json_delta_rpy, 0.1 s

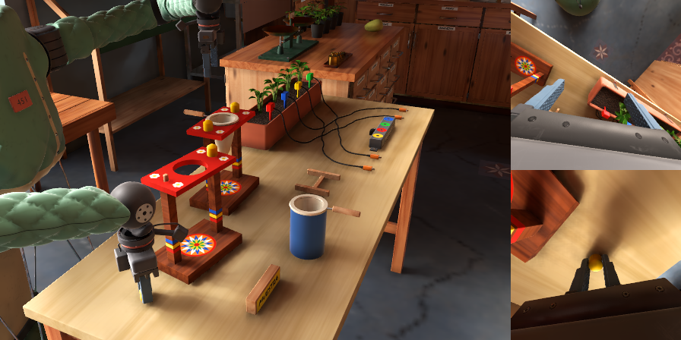R 560 -413 16, 0 0 -100, 50 -87 0, 23. L 579 322 282, 0 0 -100, 0 100 0, 110. Base. Camera 871 -1168 697, -9 88 -46, 99 10 -1

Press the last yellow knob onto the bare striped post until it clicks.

{"right": {"grip": 0.00}}
